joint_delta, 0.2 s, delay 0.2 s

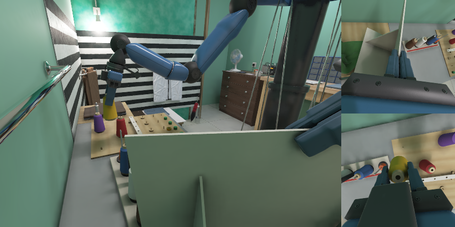R joints 29 34 84 1 -100 -5, 606 -501 241, 27 -13 -95, -41 -91 1, 42. L joints 5 39 85 40 -95 147, 710 133 353, 41 -60 -69, -70 -69 18, 7. Torso joints 760. Base. Camera 937 132 443, -70 -62 -36, -67 74 2

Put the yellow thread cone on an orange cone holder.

R420474552477474572491 L500500503500498501493 B500500500
